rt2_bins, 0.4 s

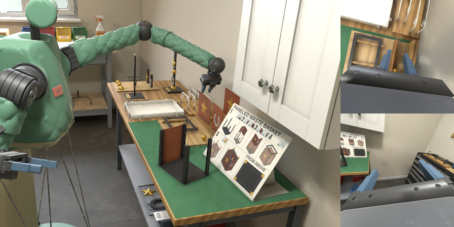R 346 -627 341, 100 3 -7, 6 -90 42, 110. L 808 535 220, -20 49 -85, 93 38 0, 33. Camera 726 -1423 846, -6 93 -37, 100 8 5

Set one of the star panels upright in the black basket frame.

0 128 128 128 128 128 128 0 128 128 99 128 128 128 179
